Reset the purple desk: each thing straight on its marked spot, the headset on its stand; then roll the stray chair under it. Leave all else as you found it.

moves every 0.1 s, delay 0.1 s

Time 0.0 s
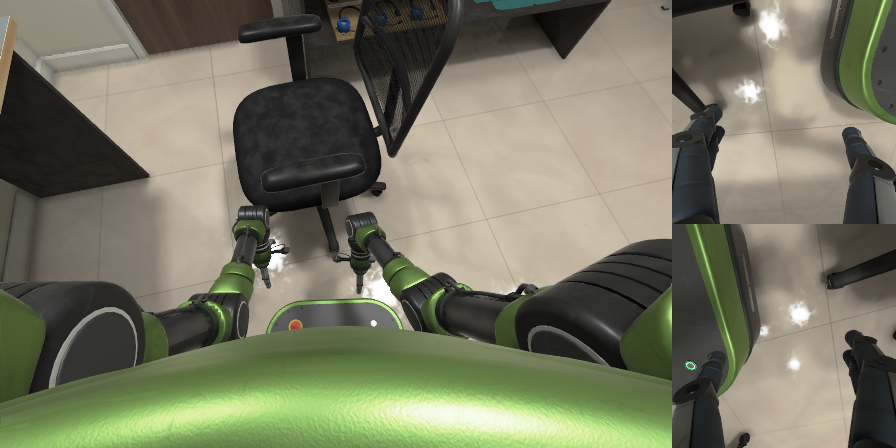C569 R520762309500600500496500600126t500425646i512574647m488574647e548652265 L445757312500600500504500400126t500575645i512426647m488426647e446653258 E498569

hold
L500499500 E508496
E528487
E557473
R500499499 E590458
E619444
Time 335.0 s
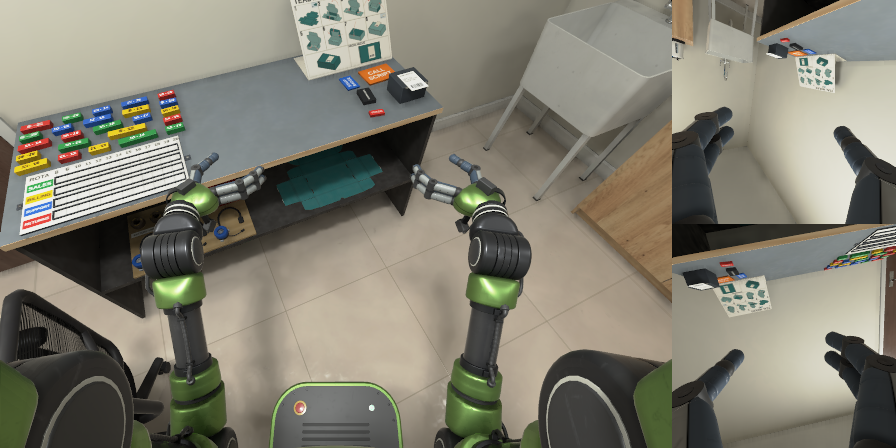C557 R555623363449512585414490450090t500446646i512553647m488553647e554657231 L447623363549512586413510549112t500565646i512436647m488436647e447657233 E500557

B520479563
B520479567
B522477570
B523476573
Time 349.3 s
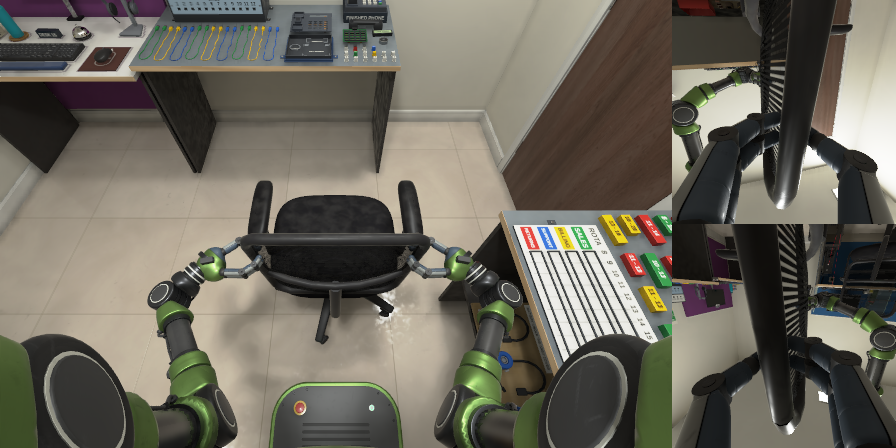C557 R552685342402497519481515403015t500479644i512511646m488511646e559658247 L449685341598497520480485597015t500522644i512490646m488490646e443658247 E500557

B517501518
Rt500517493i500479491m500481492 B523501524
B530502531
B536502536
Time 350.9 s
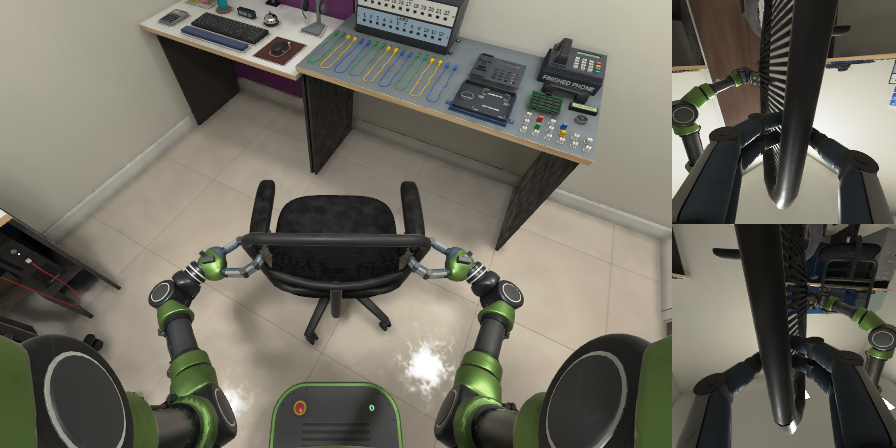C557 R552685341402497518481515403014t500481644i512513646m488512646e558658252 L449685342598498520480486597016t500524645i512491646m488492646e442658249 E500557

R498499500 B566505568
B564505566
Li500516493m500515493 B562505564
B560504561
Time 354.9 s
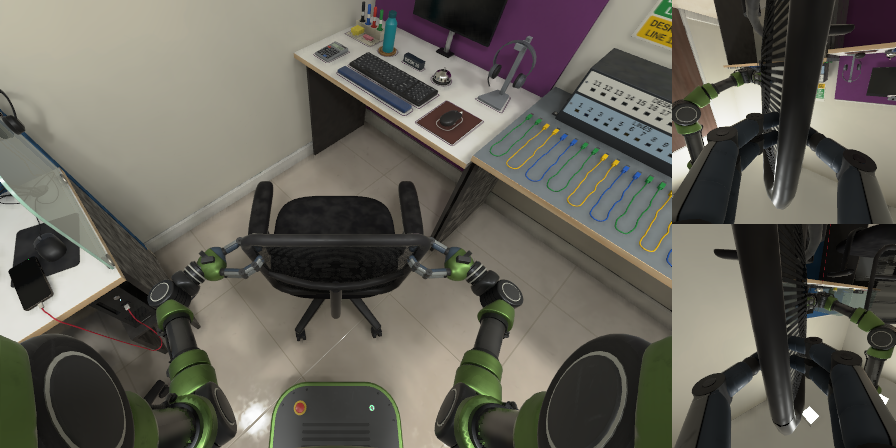C557 R552685342402498518482515403015t500479644i512511646m488511646e560658248 L449685341598497519481485597015t500521644i512489646m488490646e443658248 E500557

B565539471
B567539470
B568539469
B568540469
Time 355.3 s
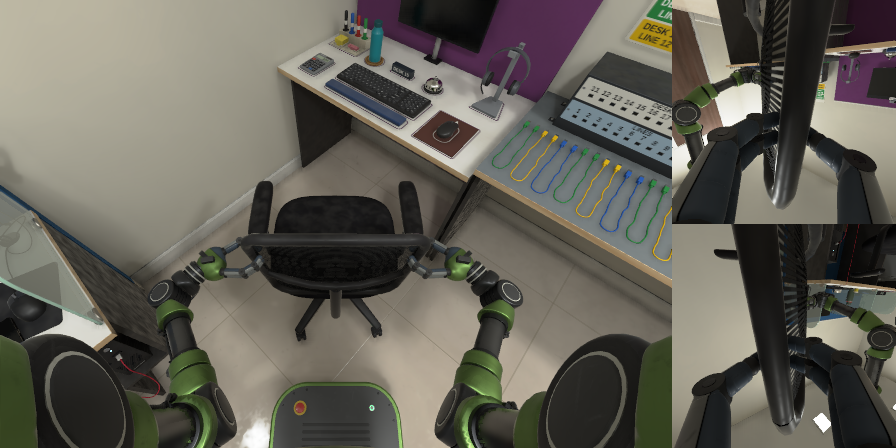C557 R553685342402498518482515403015t500479644i512511646m488511646e562658245 L449685341598497519481485597015t500521644i512489646m488490646e445658244 E500557

B567540469
B567540468
B567539468
B566539469
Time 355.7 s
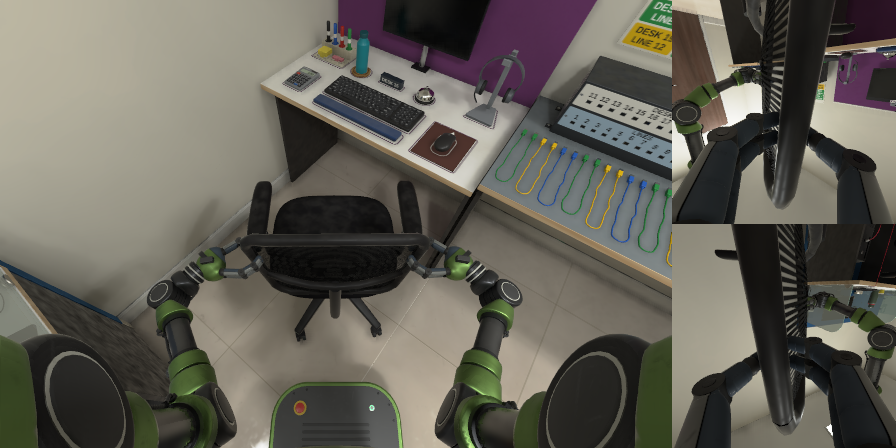C557 R552685342402498518482515403015t500479644i512511646m488510645e560658248 L449685341598497519481486597015t500521644i512489646m488490646e444658248 E500557

B565538470
B564537471
B562536472
B560536473
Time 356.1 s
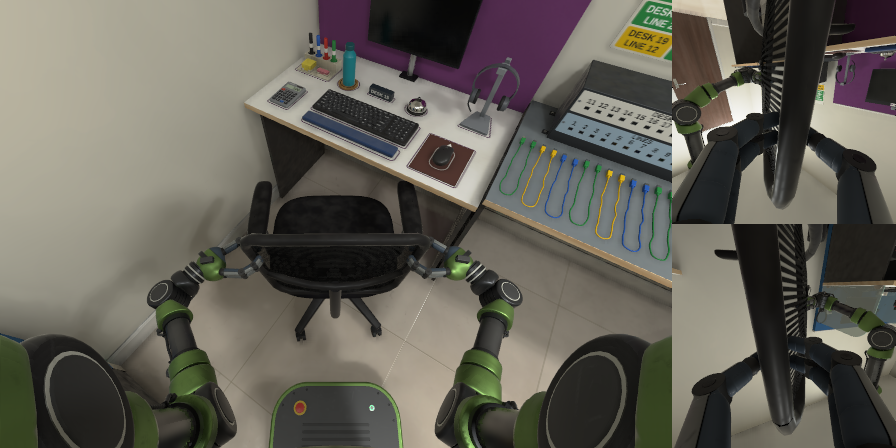C557 R552685342402498518482515403015t500479644i512511646m488510645e562658245 L449685341598497519481486597015t500521644i512489646m488490646e445658244 E500557

Lt500482493m500519491 B557535474
B555533475
B552531476
B550530477
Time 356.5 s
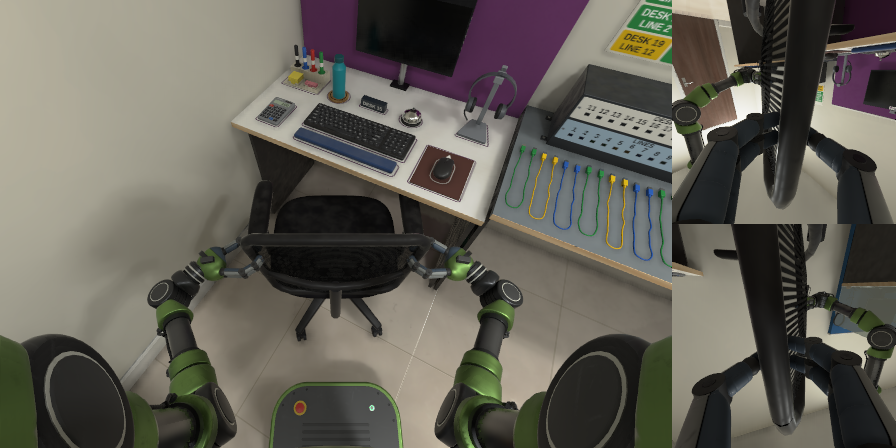C557 R553685342402498518482515403015t500479644i512511646m488511645e560658248 L449685341598497519481485597015t500521644i512489646m488490646e443658247 E500557

B547528479
B543526480
B539524482
B536522484
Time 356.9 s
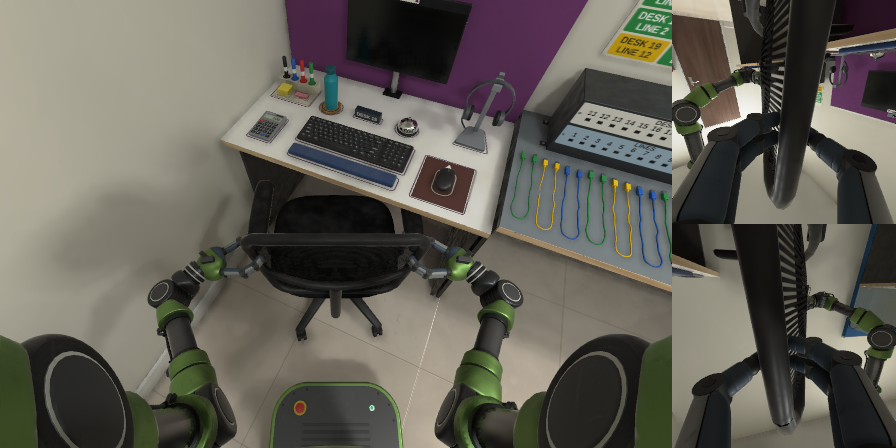C557 R553685341402498518482515403015t500479644i512511646m488511645e560658247 L449685341598497519481486597015t500522644i512489646m488490646e443658247 E500557

B532520486
B528517487
B524515488
B520512490
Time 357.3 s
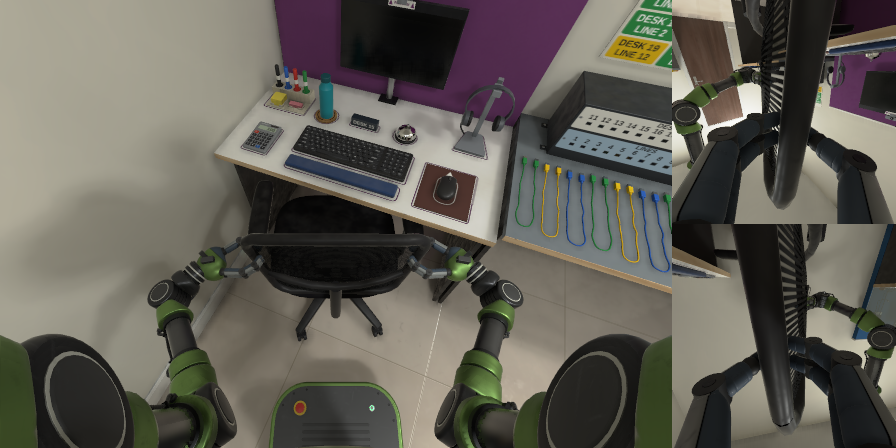C557 R553685341402498518482515403015t500479644i512511646m488510645e560658247 L449685341598497519481486597015t500522644i512489646m488490646e443658247 E500557

B516510493
B512507495
B507504497
hold
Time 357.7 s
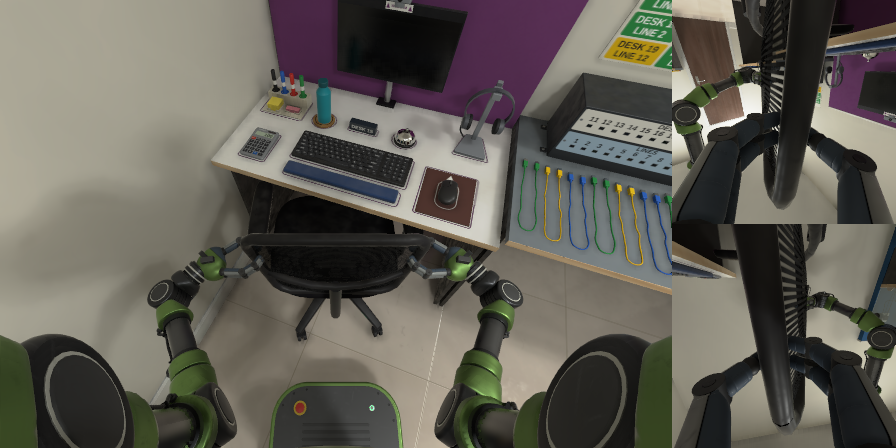C557 R553685341402498518482515403015t500479644i512511646m488511645e560658247 L449685341598497519481486597015t500522644i512489646m488490646e444658246 E500557

hold
hold
R501499499500500500500 L501499499500500500500 B501503497
B504512490
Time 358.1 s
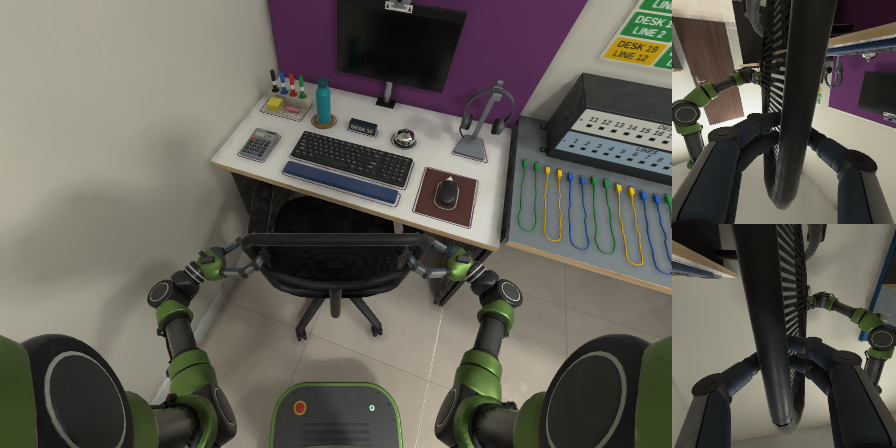C557 R552685342402498518482515403015t500479644i512511646m488510645e559658248 L449685341598498519481486597015t500522644i512490646m488491646e443658247 E500557

B508524479
B513536468
B517547458
B520555452
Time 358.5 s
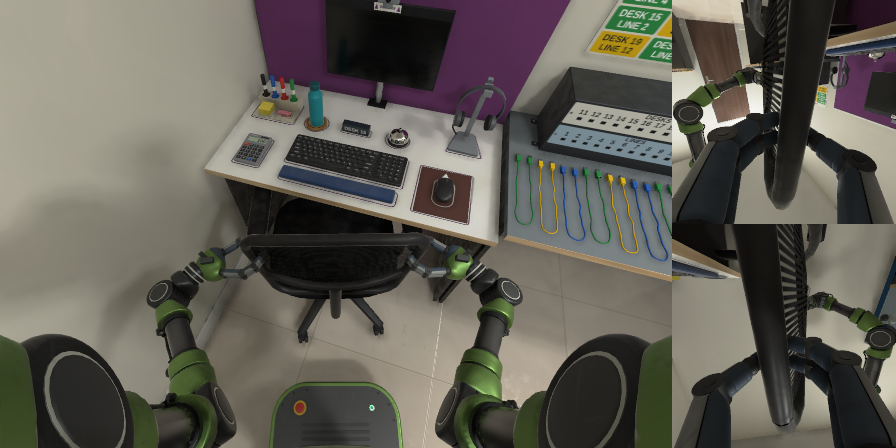C557 R551685342401498517483515402015t500479644i512511646m488510645e561658249 L448685341598498518482486597014t500521644i512489646m488490646e444658247 E500557

B522560447
B523561445
B523561446
B522557449
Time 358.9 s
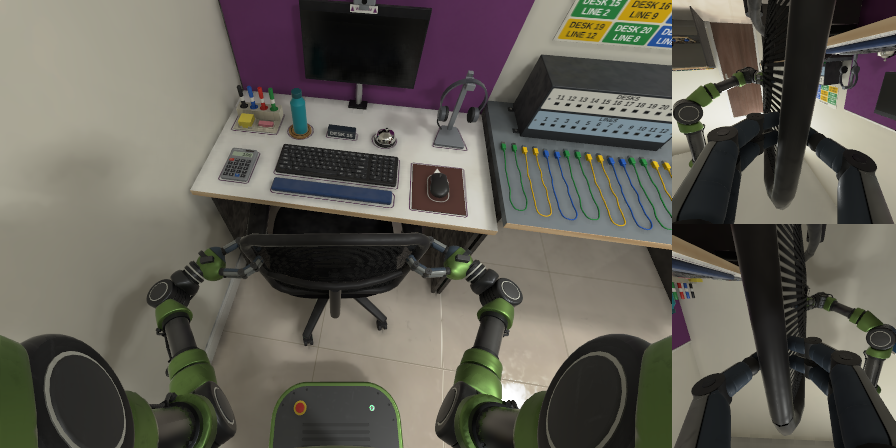C557 R552685342401498517483514402015t500479644i512511646m488510645e564658249 L449685341598497518482486597014t500521644i512489646m488490646e446658246 E500557

B519551454
B515542462
L504499500 B511532472
B507519483
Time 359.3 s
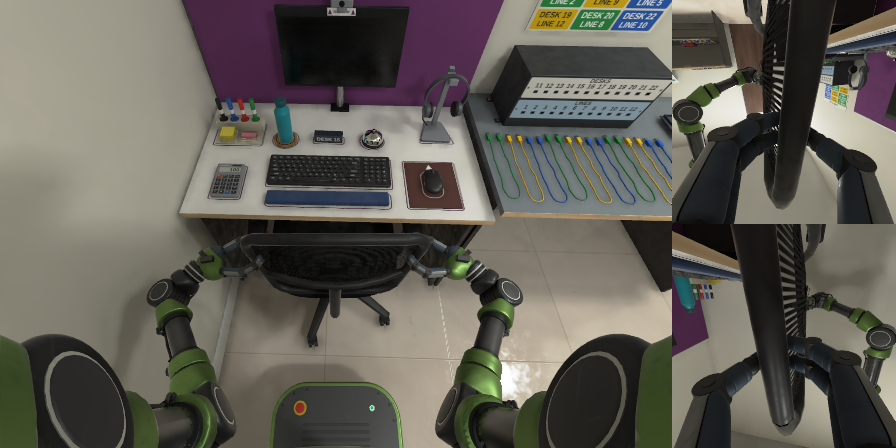C557 R553685342401498517483514402015t500479644i512511646m488510645e563658248 L450685341598497518482486597014t500521644i512489646m488490646e446658246 E500557

hold
hold
hold
hold
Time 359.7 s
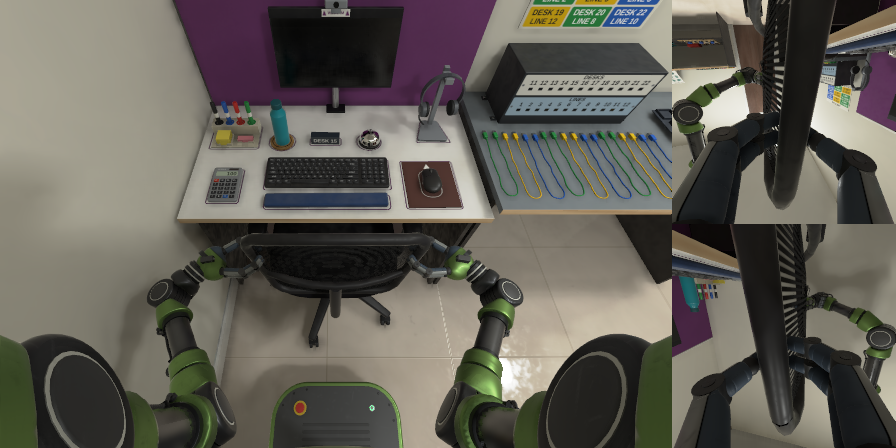C557 R552685342401498517483514403015t500478644i512510646m488510645e560658248 L449685341598498518482486597014t500521644i512489646m488490646e443658247 E500557

hold
hold
hold
hold
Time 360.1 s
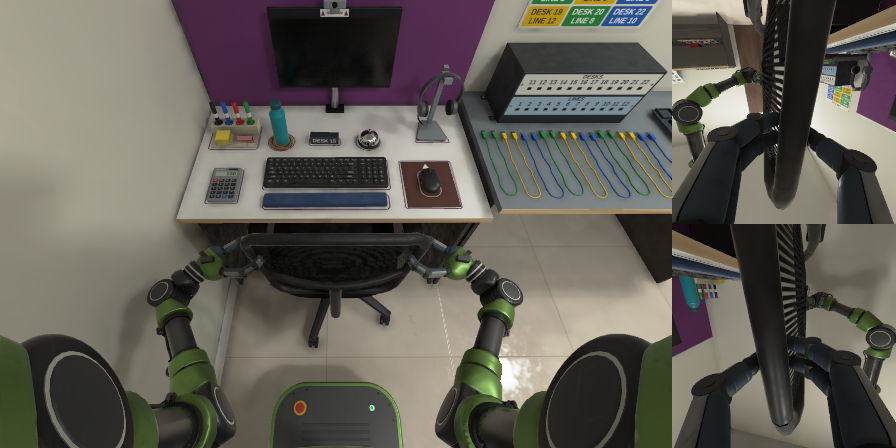C557 R552685342401498517483514403015t500479644i512510646m488510645e560658248 L449685341598498518482486597014t500521644i512489646m488490646e443658247 E500557

R501500499500500500500 L501499499500500500500
B505500500
B516500500
B531500500
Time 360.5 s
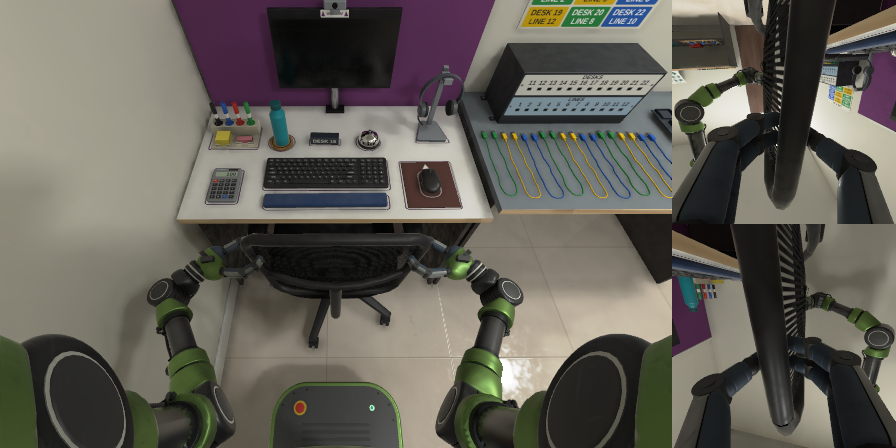C557 R552685342401498516484515402014t500480644i512511646m488511645e560658250 L449685342599498517483485598014t500521644i512489646m488490646e443658250 E500557

R500500505t500517494m500482491 B544500500
Rt500516495i500479490m500480491 B552500500
B553501501
B549501501
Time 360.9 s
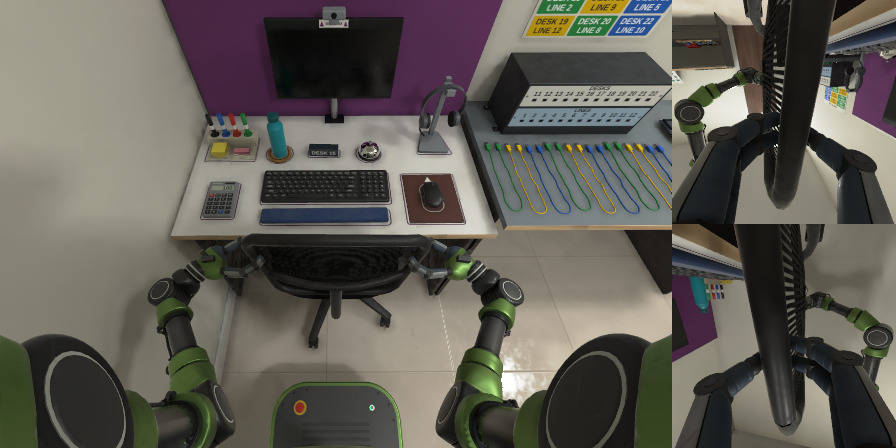C557 R553685342401498516484514402014t500481644i512512646m488512646e560658246 L449685342599498517483486598015t500522644i512490646m488490646e442658246 E500557

B540500501
B527500500
B511500500
hold
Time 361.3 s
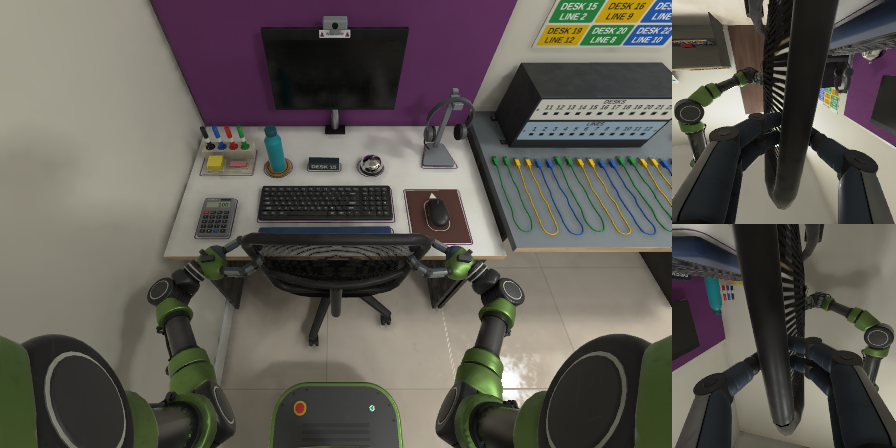C558 R553685340401498516484514402014t500480645i512511645m488510645e560658245 L449685340599498517483486598014t500523645i512491646m488492646e442658245 E500557

hold
R500498498500500500500t500519493i500482492m500483492 L500498498500500500500 B501500500
hold
hold
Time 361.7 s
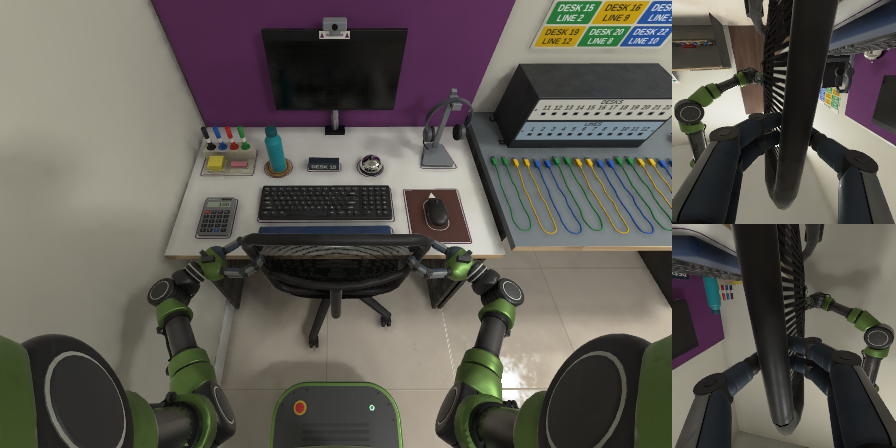C557 R553685342401498515484514402014t500480645i512511646m488510645e560658249 L449685342599498516484486598014t500522644i512491646m488492646e442658249 E500557

hold
hold
hold
Rt500517494m500483492 Li500516492m500516492
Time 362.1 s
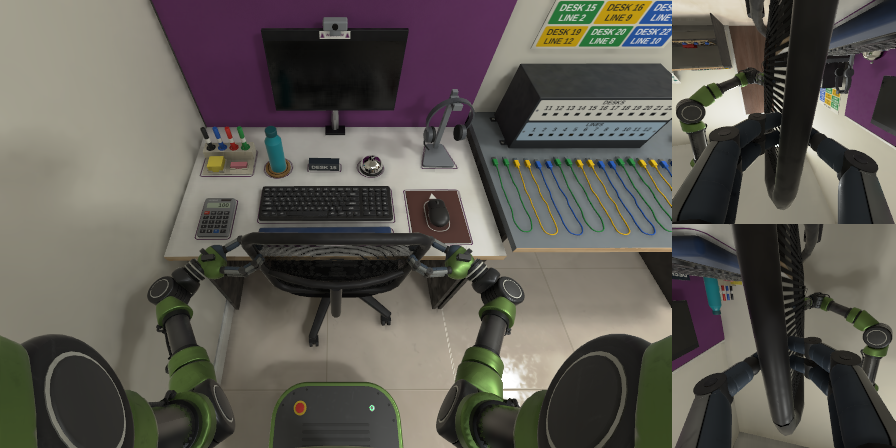C557 R553685342401498515485514402014t500480645i512511646m488510645e561658248 L449685341599498516484486598014t500523644i512491646m488492646e442658248 E500557

Rt500508497i500491496m500492496 L499498498t500491498i500508497m500508497
R501498498t500499500i500501500m500500501 L498498498t500501500i500500501m500500501
Rt500499500i500502500m500502500 Lt500501500i500498500m500498500
R503498498t500498500i500503500m500503500 L497499498t500502499i500497499m500497499
R509499497t500498500i500504500m500504500 L490499497t500502499i500496499m500496499
R516500494t500492500i500513500m500513500 L482501493t500508500i500486500m500486500
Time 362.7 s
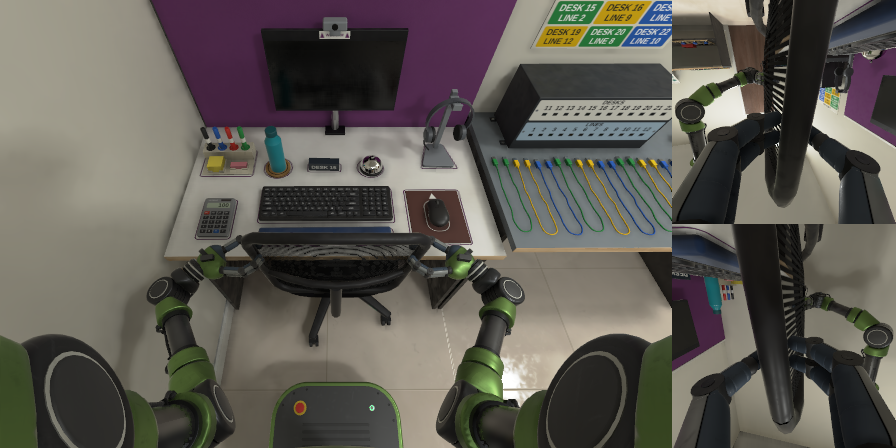C557 R553685342401498516484514402020t500476645i512513646m488512646e561658248 L449685341599498516483486598021t500527645i512488646m488489646e442658248 E500557

R521499484t500482500i500521501m500521501 L478503477t500518500i500478501m500478501
R523498472t500479499i500521501m500521501 L479504460t500521500i500478501m500477501
R518498461t500482498m500515500 L485502446t500518499
R510499456t500494499 L491499444t500510499
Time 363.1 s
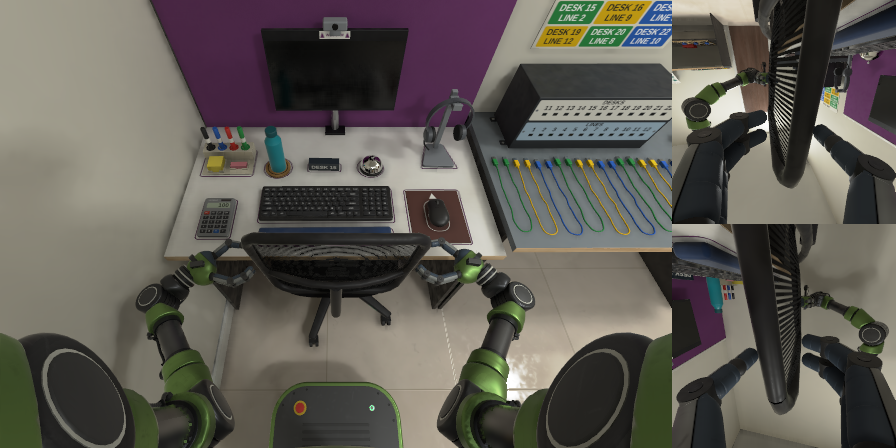C557 R560684336401498516484514402061t500456645i512534647m488533647e560658246 L442686333599498517483486597064t500549645i512467647m488467647e444658244 E500557

R501501460t500504501 L499497462t500501500
R496501469t500509501 L505496482t500492501
R495501482t500508501 L506497497t500488501i500499500
Lt500488501
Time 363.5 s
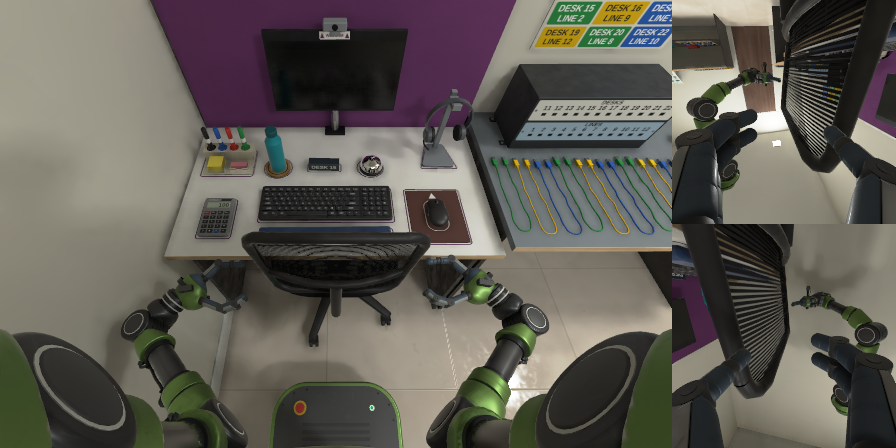C557 R561684325401498517483514402065t500456645i512538647m488538646e555658242 L441685322598498517483486597071t500551645i512463647m488463647e448658241 E500557

hold
Lt500496500
hold
hold
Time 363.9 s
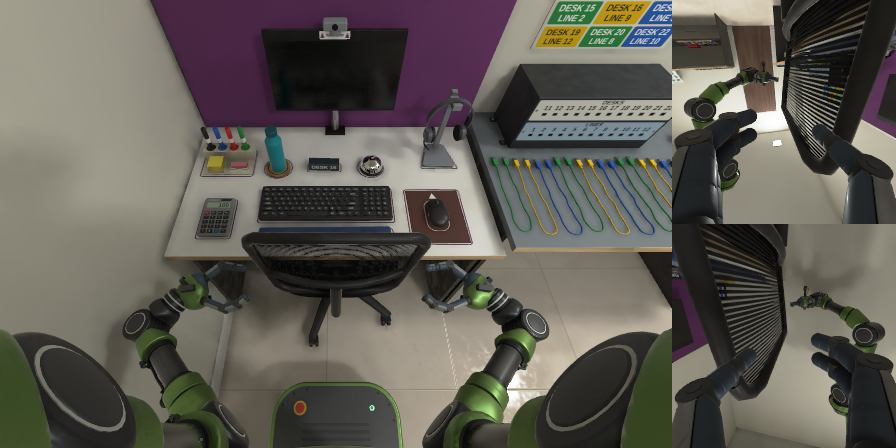C557 R560685322401498516484514402060t500460646i512538647m488538646e554658240 L442685322599498517483486598060t500540646i512462647m488463647e449658240 E500557

hold
hold
hold
hold
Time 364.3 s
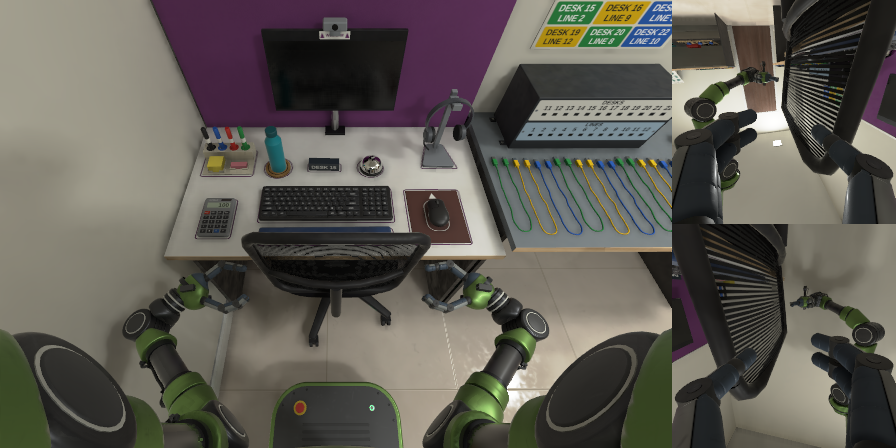C557 R560685322401498516484514402060t500461646i512538647m488538646e554658241 L442685322599498517483486598060t500539646i512462647m488463647e449658240 E500557

hold
hold
hold
hold
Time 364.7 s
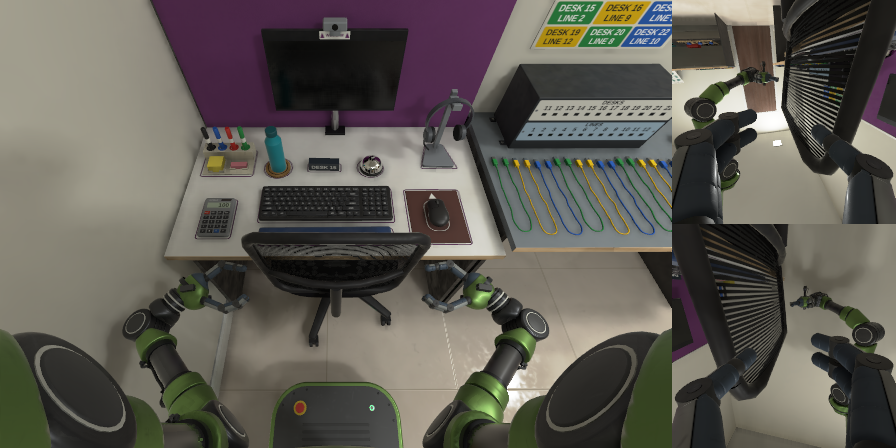C557 R560685322401498516484514402060t500461646i512538647m488538646e554658241 L442685322599498517483486598060t500539646i512462647m488463647e449658240 E500557

done
